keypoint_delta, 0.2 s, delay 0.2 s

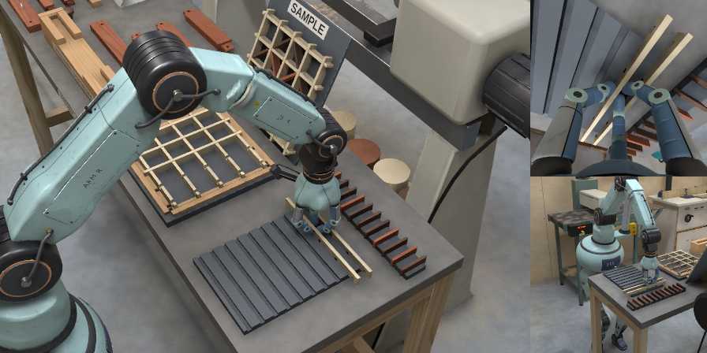R 95 1062 911, 0 100 0, 84 1 54, 10, tips 0 -14 147, 11 7 147, -11 7 147. Base. Camera 1092, 0 71 70, 100 1 0

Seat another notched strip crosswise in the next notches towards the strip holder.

R500497500493500496507501505t500528481i472482477m529482476 B500500500
